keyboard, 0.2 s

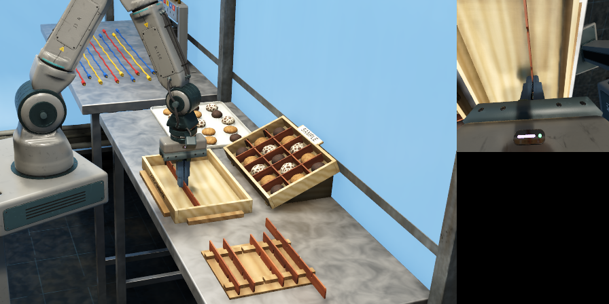R -82 820 1630, 1 100 0, -94 1 -35, 2. Base. Camera 1706, 2 41 91, 100 -4 0

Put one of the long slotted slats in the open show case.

> z14
